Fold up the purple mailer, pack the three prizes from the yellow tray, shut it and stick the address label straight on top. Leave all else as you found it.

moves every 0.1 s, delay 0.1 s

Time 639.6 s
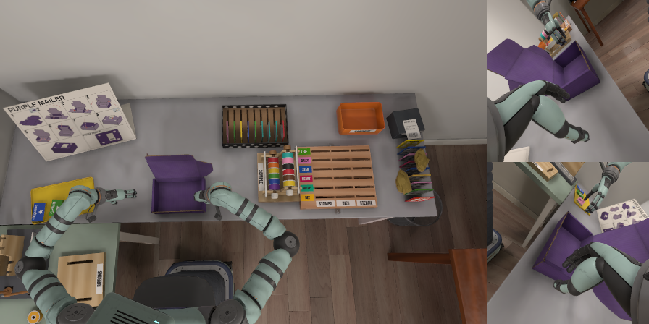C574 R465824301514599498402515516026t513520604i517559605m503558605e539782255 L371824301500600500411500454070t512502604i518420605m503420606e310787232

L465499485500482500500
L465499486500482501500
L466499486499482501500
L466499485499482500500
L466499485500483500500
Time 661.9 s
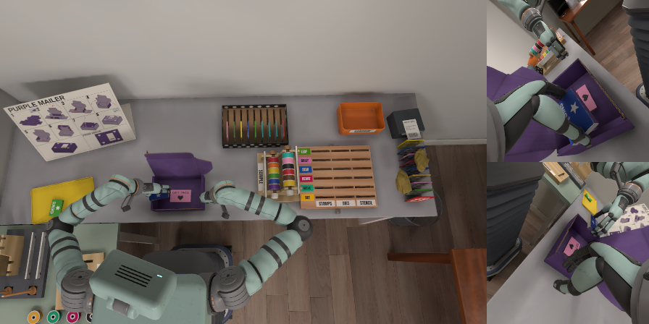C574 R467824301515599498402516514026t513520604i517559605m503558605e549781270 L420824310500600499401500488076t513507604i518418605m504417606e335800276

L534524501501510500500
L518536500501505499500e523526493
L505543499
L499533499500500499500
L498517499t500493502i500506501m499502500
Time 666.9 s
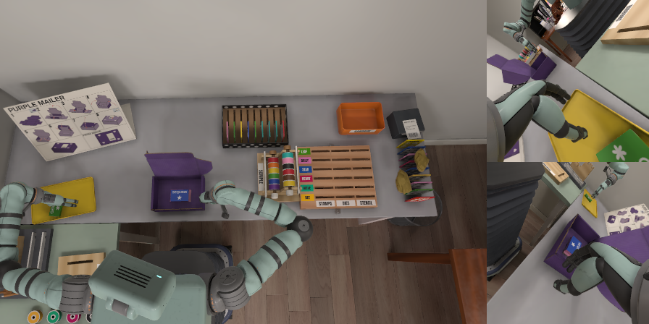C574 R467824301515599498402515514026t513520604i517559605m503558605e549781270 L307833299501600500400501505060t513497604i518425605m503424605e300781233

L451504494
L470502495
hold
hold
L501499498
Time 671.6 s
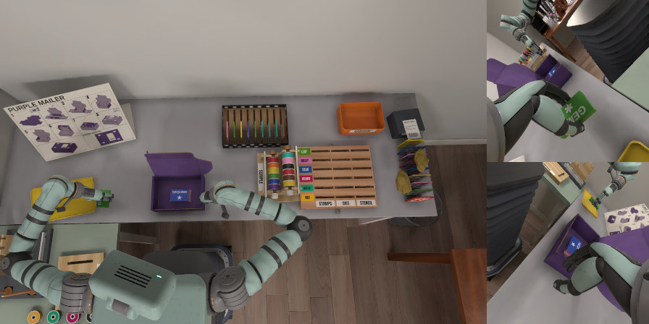C574 R467824301515599498402516514026t513520604i517559605m503558605e549781270 L362826305499600500400499502042t512488605i517433605m503433605e304788243

L552492505
L552492505500499499500
L553492505501498499500
L553494504e525514531
L552496503e529515531
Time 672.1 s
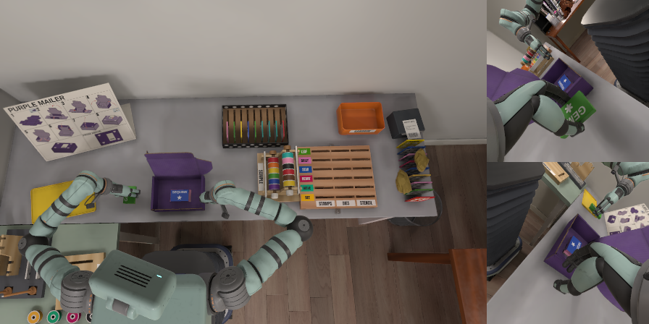C574 R467824301515599498402516514026t513520604i517559605m503558605e549781270 L387823308500600500400500500042t512488605i517433605m503433605e315793260

L552498503500499500500
L552499504
L553500503500499499500
L553500503501499499500
L550504503501498499500e540512521
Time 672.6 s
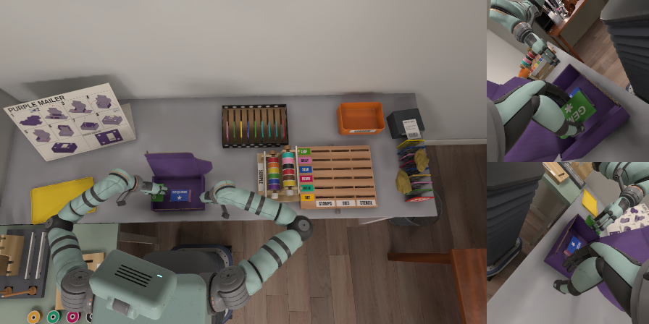C574 R467824301515599498402516514026t513520604i517559605m503558605e549781270 L416824310499600499400499499042t512488605i517433605m503433605e333798276

L545512502e538515514
L529528501e527521501
L513539500e516525490
L503532499e508520489
L499517499501500500500t501491499i500505499m500502500
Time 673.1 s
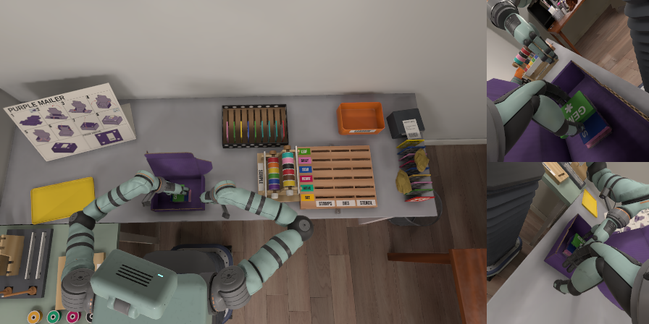C574 R467824301515599498402515514026t513520604i517559605m503558605e549781270 L430838312500600499400500498042t512488605i517433605m503433605e345808276

L499506499t500497500i500502500m500501500
Lt500501500i500499500m500499500
Lt500502500i500499500m500499500
Lt500502500i500498500m500498500
Lt500502500i500498500m500497500
Lt500506500i500495500m500494500
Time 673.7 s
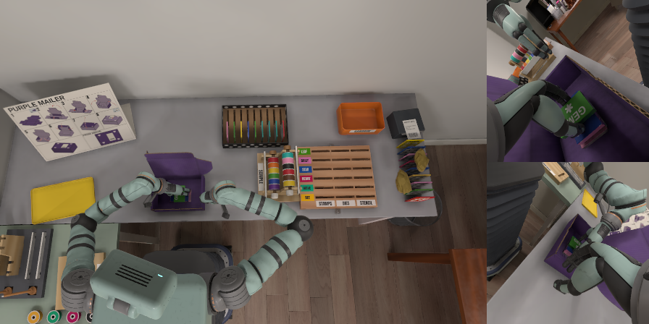C574 R467824301515599498402515514026t513520604i517559605m503558605e549781270 L429840312500600500400500498048t512491605i517430605m503430605e345809276

Li500495500m500496500
Lm500497500
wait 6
L499498499
hold
hold
hold
R500495499e500493501 L500496499e498492502
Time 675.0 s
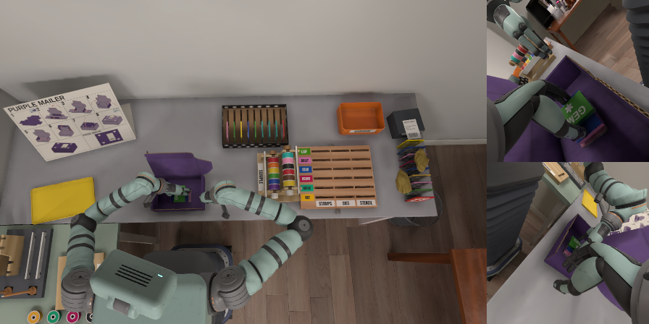C574 R467824301515599498402515514026t513520604i517559605m503558605e549781270 L429840312500600500400500498057t512496605i518426605m503426605e345809276

R500488498e500480500 L500488499e494475505
R499480498501500500500e499469499 L499479498501500500500e493461506
R499475498e499465499 L499474498e495457505
R499474498e498467499 L499475498e497460504
R500478499e498472499 L499479499e499465502
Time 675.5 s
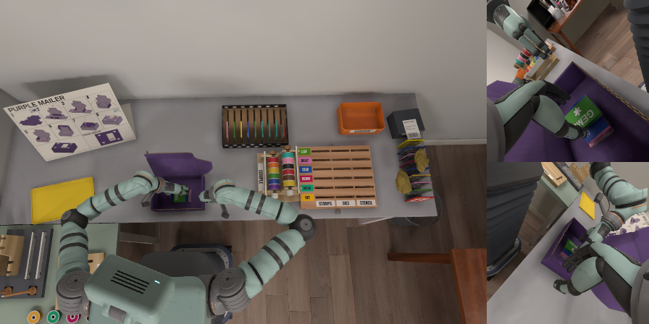C574 R467813300515599499402515514026t513520604i517559605m503558605e549765269 L429829311500600501400500498057t512496605i518426605m503426605e342790278

R500485500e497478498 L499485500499500500500e501471500
R500494501499500500500e497487499 L500494500e502481499
Le502492500
hold
R499498499
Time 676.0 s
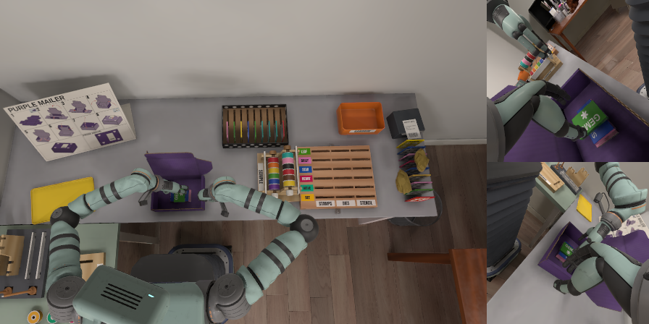C574 R467810301515599498402515514026t513520604i517559605m503558605e548758268 L429827311500600500400500498057t512496605i518426605m503426605e342781278

hold
Rt500497500i501503500m500503500 L497497499t501503500i500497500m500497500
Rt500492500i501508500m500509500 L480493498500498500500t501508500i500491500m500491500
R498499499t500486500i500513500m500514500 L461489496500496500500t500513499i500487499m500486500
R486503505501499501500t500483500i500517500m500517500 L452487496500495499500t500512498i500488498m500487500
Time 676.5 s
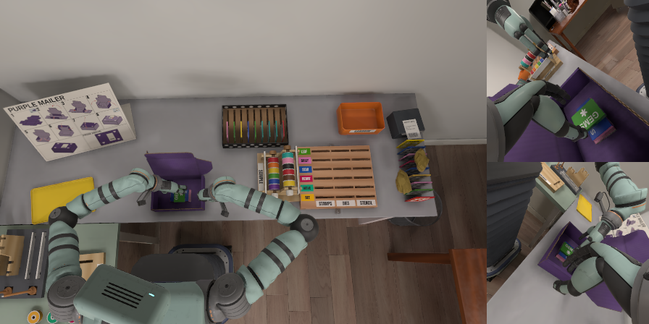C574 R467810301515599498402515514035t513516604i518563605m503563605e548758269 L423825311500600500400500495067t513501605i518420606m503421605e335779275

R472509511501497503500t500481500i500518500m500518500 L450487496500495499500i500493499
R466512515500496504500t500481499i500517499m500519500 L449488496499495500500
R466512516501496505500t500483496i500517496m500519497 L451487498499495500500
R467512515501496505500t500488496i500512496 L455484505500495500500
R467512515501496505500m500507497 L459480512500495501500
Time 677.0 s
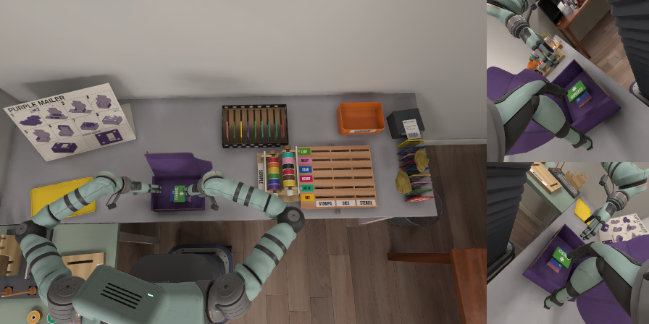C574 R451816308509600499401509508081t513488603i518590603m503591604e535768278 L396818310501600500401501486080t513511603i518411604m503410605e315770262

R468513515501496505500 L468477524500496501500
R469514515501497505500t500499499 L477474534500497500500
R473520516502498503500 L483473539500497500500
R479526516503499502500 L488475540500496500500
R485531514504499501500 L501480541
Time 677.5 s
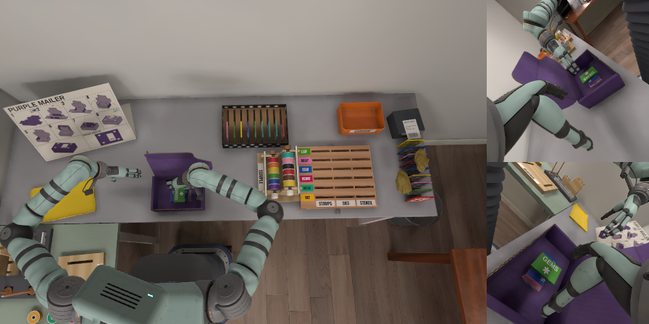C574 R434826317502600500400502502081t513485601i518594601m503595602e519778283 L381806327501600500402501479080t513511603i518411604m503410605e317762266

R491534510505500501500 L515485541500499501500
R496537506505500501500 L525490541
R500537503505500500500 L530494537
R501529500 L522506518
R500519499502500500500 L511517497
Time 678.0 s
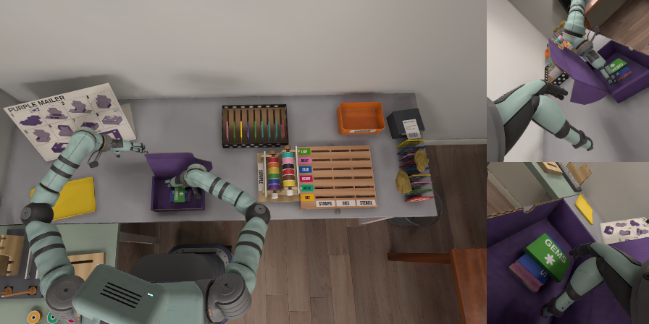C574 R430846322501600507400501501081t513484600i518594601m503595602e512789280 L390801349501600499403500477080t513511603i518411604m503410605e334762281

R500508498 L504522487
L502522487
R500505499m501498502 L502514492
Rm502497502 L502505497
R502504500500500498500
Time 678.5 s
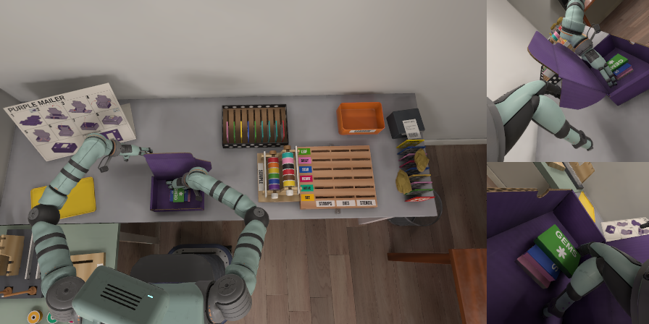C574 R430848322499600509400499501081t512484600i518595601m503597601e511790279 L392810344500600500403500477080t513511603i517411604m503410605e333767279

Rt500502501i500497501m501499501
R501505499t500506502i500495502m500498501
Rt500509503i500493503m500497501
Rt500510503m500496501 L500499500
Ri500493502 Li501500500
hold
Rt500508503i500494502
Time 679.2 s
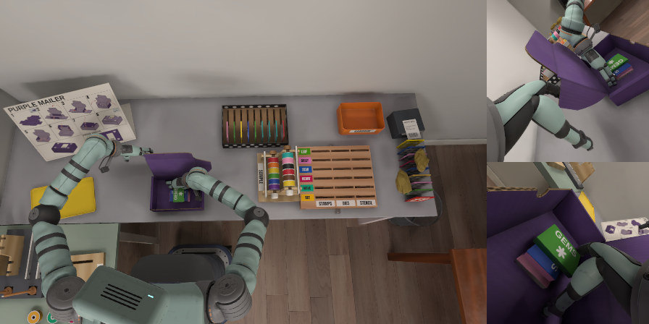C574 R430848322500600510400500501081t512485600i518594602m503597601e511790279 L393811344500600500403500477080t513511603i518411604m503410605e333767279

Rt500509503
Rt500511503i500493502
Rt500510502i500494502
Rt500508502i500495502
R502505499t501507502m501497501 Li499500500
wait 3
Rt500506502i500495502 L491497498
Rt500505502 L483495496500499500500
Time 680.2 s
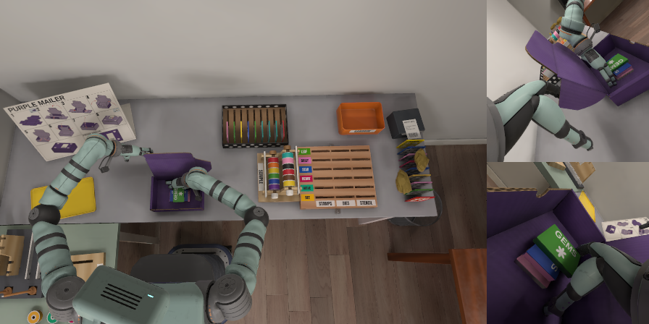C574 R430848322500600510400500501081t512486601i518594601m503597601e511790279 L392811344500600500403500477080t513511603i517411604m503410605e332767278

Ri500496501m500497501 L481495493i501500500
L483495490
Rt501504501i500497501m500498501 L485495486500499499500
L488497483501497497500i500502501
Rt501505502i500496502 L491499481501495495500
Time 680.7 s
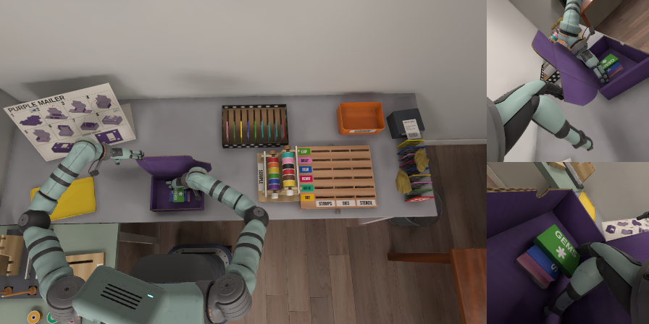C574 R430848322500600510400500501081t512486601i517594601m503597601e511790279 L383808339501600501403502475080t513511603i518409603m503410605e322766271

Rt501506502i500495502m501497501 L493502480502493493500i500503501
L495504481503491491500i500503501
L497504482503490490500
Rt501504501i500496501m501498501 L499502488502494494500i500502501
hold
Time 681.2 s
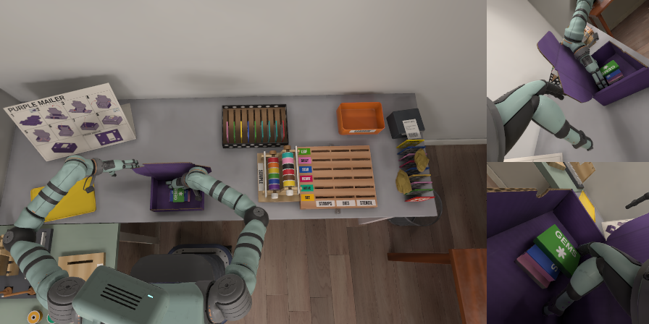C574 R430848322500600510400500501081t512486601i517594601m503597601e511790279 L380810329515599507410517461080t513511603i518411604m503410605e312770258

Ri500497501 L501500500
Rt501506502i500495502m501497501
Rt500508503i500494503m500496502
Rt500509503
Ri500494502 L501499500
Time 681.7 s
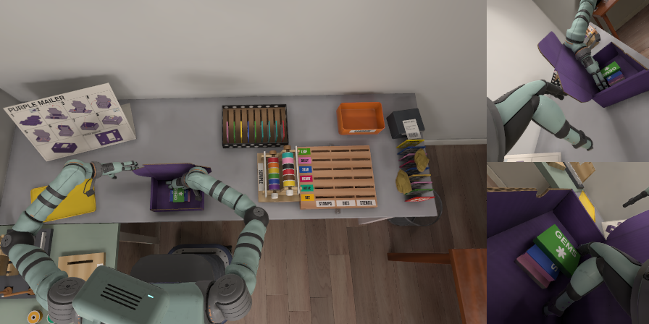C574 R430848322500600510400500501081t512486601i517594602m503597601e511790279 L380810329516599507410517460080t513511603i518412604m503410605e312770258

Rt501507502i500495501
Rt501504501i500497501m501497501 L501500500i501500500
Rt501503501i500498501m501498501
hold
Li500499500
Rt501503501 L501499500500500500500
Rt501502500i500499500
Rt501501500 Li500499500
hold
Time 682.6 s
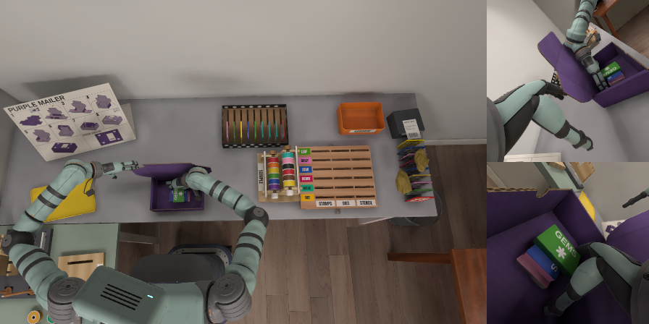C574 R430848322500600510400500501081t512485600i517594601m503597601e511790279 L381810329516598507410517460080t513511603i518411604m503410605e313770258

Rt500504501i500497501
Rt500508503i500495502m500496502
Rt500510503i500493502m500495502
Li501499499
Rt501509503i500494502
Li501498499
hold
Rt501507502i500496502m501496501 L500500498500499500500
Rt501506502 L502504491502495496500i500496499
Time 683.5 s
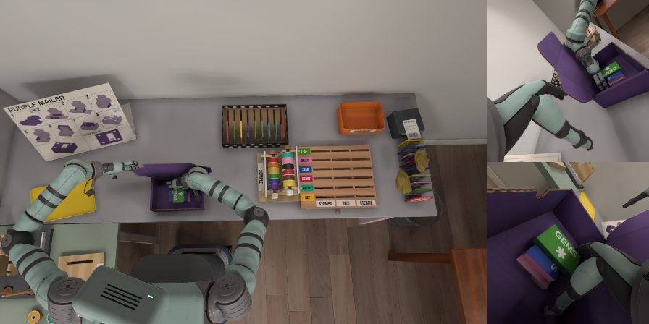C574 R430848322500600510400500501081t512486601i517593602m503596601e511790279 L381810329516598507410518460080t513511603i518412605m503410605e312770257

Rt501505501i500497501m501497501 L504509482504491492500
Rt500504501i500498501m500498501 L506511479505489491500
Rt500502500 L508512480506487491500
Ri500499501 L510513482506487491500
L513513484506487491500
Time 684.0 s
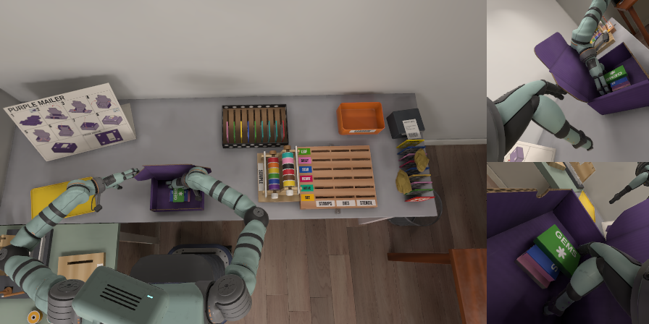C574 R430848322500600510400500501081t512486601i517594602m503597601e511790279 L384817319529593522425536444080t513511603i518408603m503410605e307776243

Rt501501501i501499500m501498501 L517512485506486493500i500502501
L519510487505485495500
Rm501499501 L521507493502485499500i501503501
L523503499497486503500
L523500505493490506500i503501501
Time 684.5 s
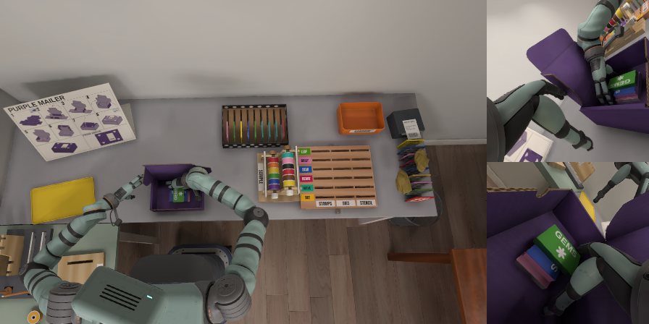C574 R430848322500600510400500501081t512485601i517594601m503596601e511790279 L394821315527590534446543428080t513511603i516412604m503410605e319800232

L522498509490496508500
L515498506492500507500i504499500
L506498502
Rm500499501 Li502497499
hold
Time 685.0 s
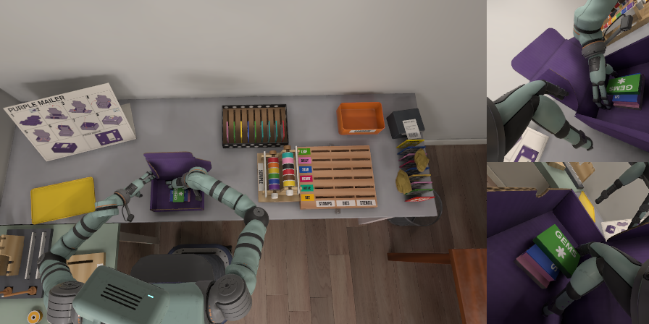C574 R430848322500600510400500501081t512485601i518594601m503596601e511790279 L400821317518595525446531422080t513511603i519413605m503410605e325802241

Li501496499
hold
Li501495498
hold
Li500496498
hold
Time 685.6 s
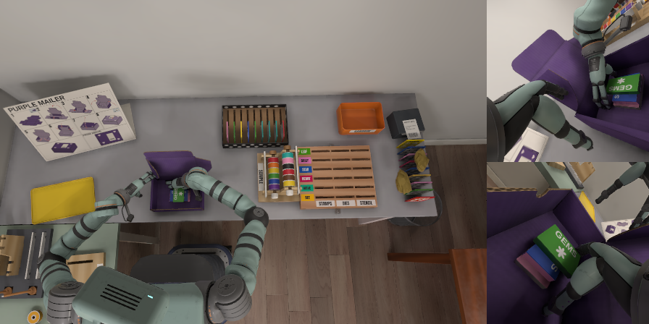C574 R430848322500600510400500501081t512485601i518594601m503596601e511790279 L400821317518595525445531422080t513511603i519411604m503410605e325802241

Li500497499
L506499501498500502500i500497499
L513500503495501504500
L516501505493501505500
L516501507492501506500i500499499
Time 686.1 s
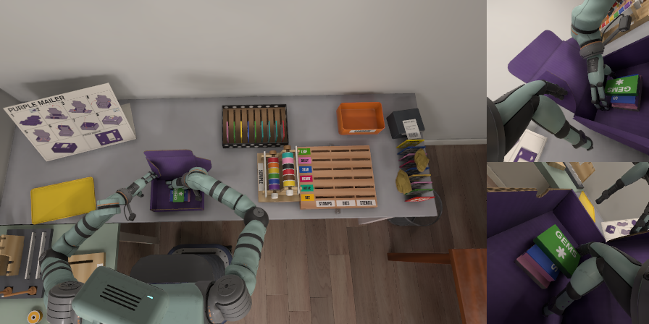C574 R430848322500600510400500501081t512485601i518594601m503596601e511790279 L404822318513597519443523421080t513511603i518409603m503410605e328802247

L514501509492500506500
L511501511493497505500i500501501m501498500
L507501509495497503500i500502501
hold
L501499501m501496499
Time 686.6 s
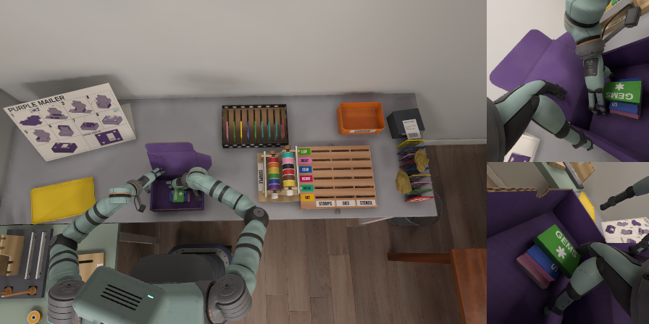C574 R430848322500600510400500501081t512485601i518594601m503596601e511790279 L408822322506599509444511418080t513511603i518410604m503413606e335800257

hold
Lm500495499
L500500501m500494499
L500501502
L500501502m499494499
Lm499494499
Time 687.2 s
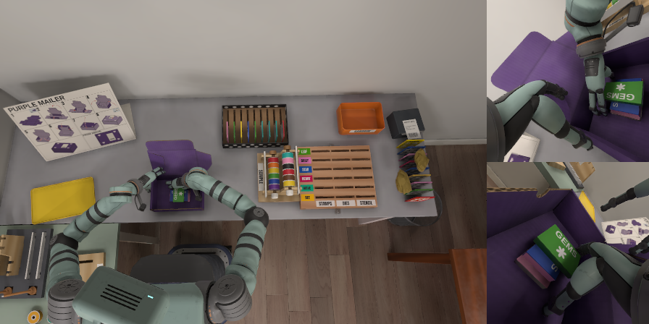C574 R430848322500600510400500501081t512485601i518594601m503596601e511790279 L408823322506599509444511418080t513511603i518411604m504412605e335800257

L494496493502500499500m499494499
L486490482505500497500
L478487480505502497500
Ri500498501 L472488484502504499500
Rt500502501 L469490489498504500500m500499500
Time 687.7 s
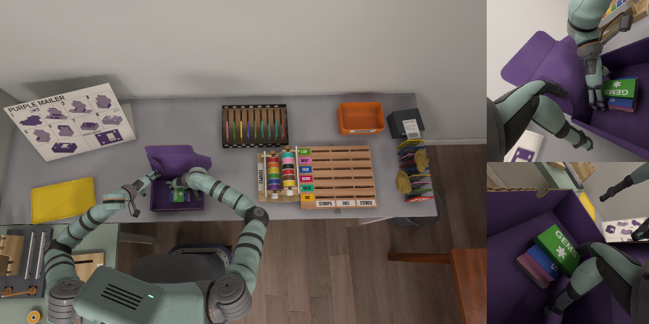C574 R430848322500600510400500501081t512485601i518594601m503596601e511790279 L401819316510598515443518420080t513511603i518411604m503406604e324798248

L469491494497504502500m500503500
L478494497498503502500m500504501
Rt501501500i500499500 L491497499
hold
Rt501500500
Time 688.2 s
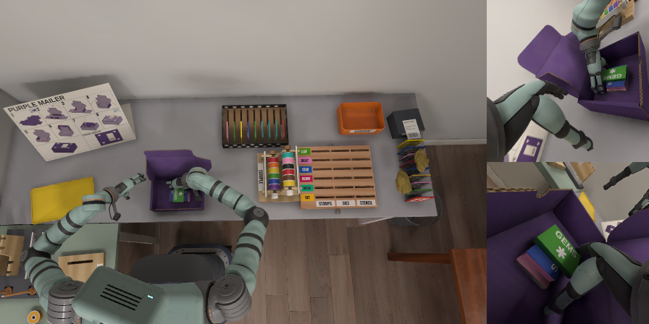C574 R430848322500600510400500501081t512485601i518594601m503596601e511790279 L390816314509599511439514422080t513511603i518411604m503410605e316791245

Rt501502501
Rt501505501i500497501m501498501
R501500499t501506502i500496502 Lt500503499i500497499m500498499
R499490499498500499500 Lt500508496i500492496m500492496
R498474499497500499500t500512503i500490504m500495502 L501498494499503500500t500513493i500487492m500488492
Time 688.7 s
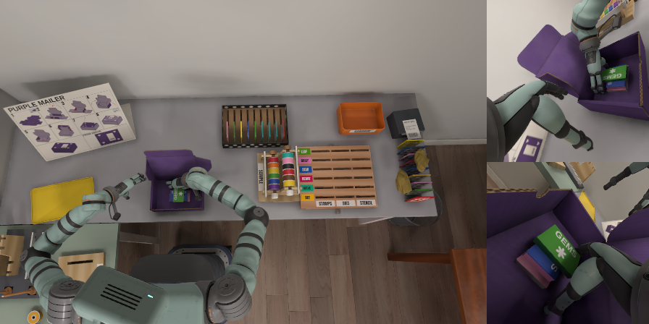C574 R430847322500600509400500501081t513489602i517591602m504595602e511789280 L390816314509599511439514422080t513513602i518408603m503408604e316791245

R501458496496500499500t500522503i500484504m500491502 L501498484499510501500t499512493i500488492m500488492
R508451495495500500500t501533501i500478503m500488502 L501499477498516502500t498507495
R516452495495500500500t500492499i500505499m500500502 L503500476497517503500t500503497
R526460498496502500500i500511498m500502502 L509501480498517503500
R539473502498503500500i500513498m500504501 L516503484498517502500
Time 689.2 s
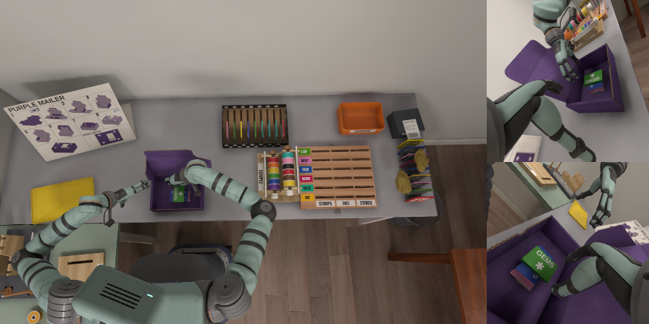C574 R438823321501600501400501503080t513495605i517586605m504590605e520776283 L392817303507600505418509443080t512525594i518396595m503396596e312786244

R540485503499503501500i500506499 L518504489498514502500
R523493501 L511502495499508501500
hold
R500499499 L499499499
hold
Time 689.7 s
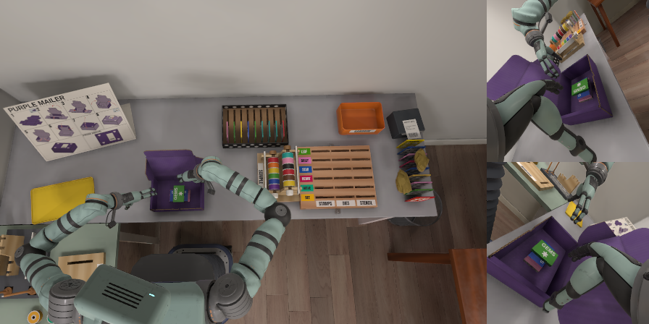C574 R447820322500600501400500505081t513489603i518590604m504590605e529773280 L396818301506600503412507452080t513525594i518396595m503396596e314786247

hold
hold
L501498499
R504499500 L502499498
R521495501499502500500 L513502496500506501500
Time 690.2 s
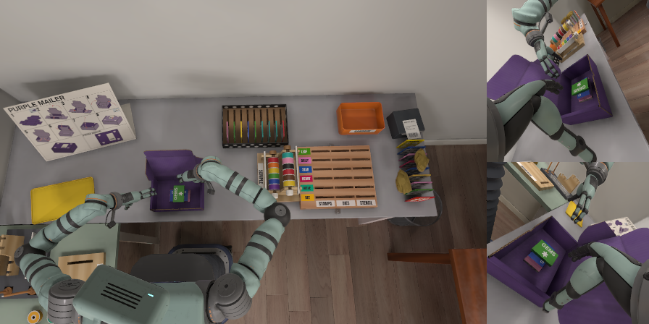C574 R447820322500600501400500505081t513489603i518590604m504590605e529773280 L396818301506600503413507452080t513525594i518396595m503396596e314786247

R541489502499504500500 L525506494499513502500
R550487504500504500500 L532508495499517502500
R551487505500504501500 L535508497499517502500
R550487506500504500500 L538507500497515501500
R547488510500504500500 L540508502496513500500
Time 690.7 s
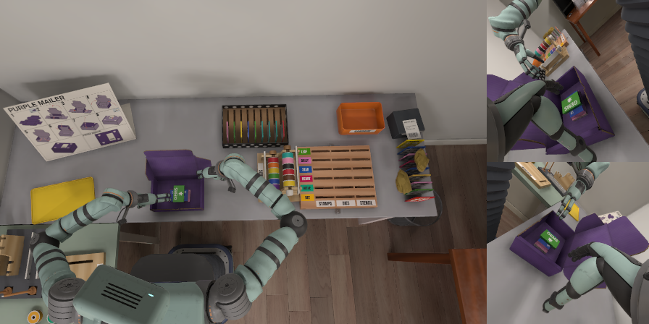C574 R473814325500600500401500513081t513489603i518590604m504590605e544767270 L414823299503600499402503478080t513525594i518396595m503396596e327790261

R539490522500506503500 L539512503496512500500e539511524
R527493533501509505500 L535517504496511500500e538512518
R505498537502510506500 L522527502496506499500e528514505
R483503533502508506500 L509537500496502499500e517518494
R474502516502507505500 L501541499496500499500e513519489
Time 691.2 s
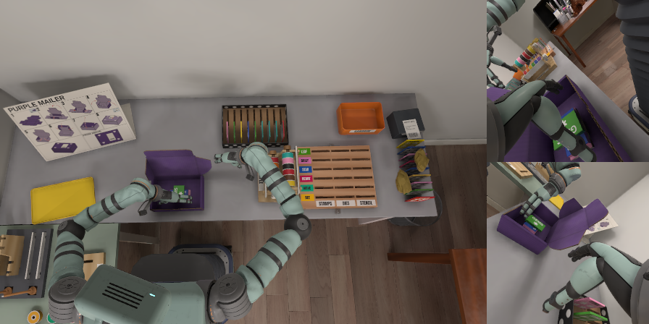C574 R482813341490599502404490527081t513489603i518590604m504590605e542769272 L429837301502599489400502494080t513525594i518396595m503396596e343797267

R475500500502505504500 L498540498497500500500
R484498495502503502500 L499530498499500500500
R494498496501501501500 L500519498
L500509499
Li500502501m500502502
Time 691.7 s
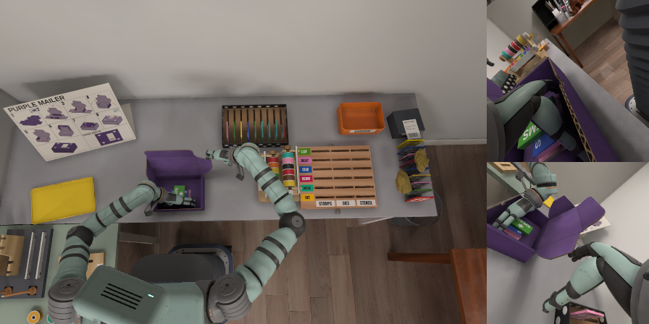C574 R475813341486599504406486531081t513489603i518590604m504590605e541770272 L429850301504599487400503494080t512526594i518396595m504394595e347802263

Lt500495503i500504502m500504502
Lt500490506i499507504m500506503
L498506499499500501500t500488507i499508504
Lm499507503
R499499500 Lt500489505i500504501m499506503
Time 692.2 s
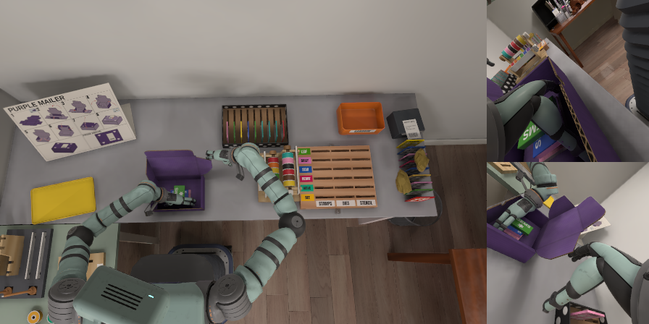C574 R475813341486599504406486531081t513489603i518590604m504590605e540771272 L429850301503599487400502494080t513525595i518402598m504395595e347802263

R499499501 Lt500491505i500502501
Lt499492504i500501500m499505503
Lt499495503i500499500m499504503
Lt499496502i500499499m499504502
Lt499497501i500498499m499503502
R500497495500501500500 Lt499498501i500498499
R501494485501502501500 Li500498499
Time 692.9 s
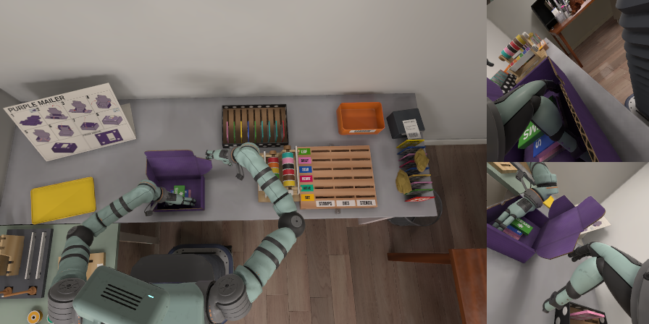C574 R474813341486599505406486532081t513489603i518590604m504590605e541770272 L429850301503599487400502494080t514524595i518399596m505393594e347802264

R501495478501503503500 L499506498t499500500m499503502
R501497477502505505500 Li500499499
R500502477503508507500
R498506477503509509500 Lt499497502i500501501m499504503
R497506482503507507500 Lt500494503i500502502
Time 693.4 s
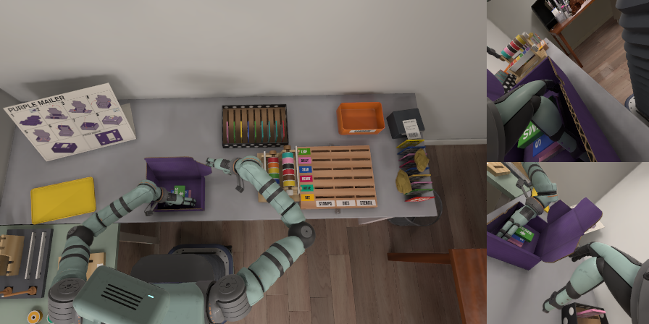C574 R474813329477597512413474542081t513489603i516591603m504590605e551772260 L429850301503599487400502494080t513526594i518398596m506394594e347802263

Ri502498501 Lt500493504i500503502m498505503
R498502498500500501500i502497501
hold
Ri502496501 Lt501494503m498504502
Ri502497501 Lt501495503
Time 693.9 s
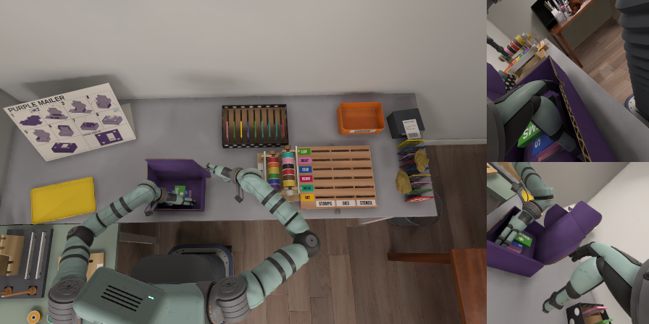C574 R474813327473595513415470544081t513489603i517590604m504590605e552773257 L429850301503599487400502495080t512525594i518400597m506394595e347802264

R498503496501503501500 Li499500500
R496506488504509504500i502498501 Lt501494504i500501501
R494510481505513506500 Lt501493504
R491512479505513506500
R486510481505513506500 Lt501495503i499500500
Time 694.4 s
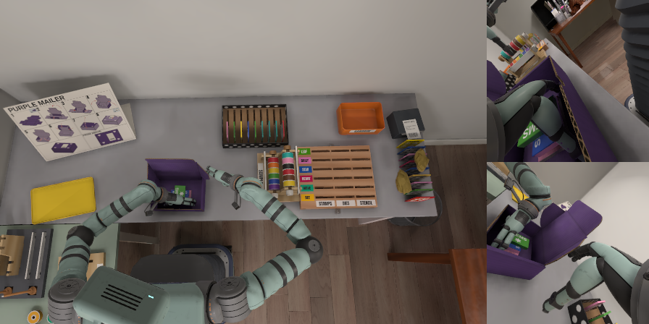C574 R472816321469592523425462554081t513489603i518588604m504590605e555777248 L429850301503599486400502495080t512525594i518400597m506394594e347802264

R482511484505514505500 Lt501496502i500499499m497503502
R480510489502515502500 Lt501497502
R478506494498516498500i502499500 Lt501498502i500499499
R476503500494512494500i502499500 Lt501496503
R475501506491506492500i502499500 Lt501494504i500501501m498504503
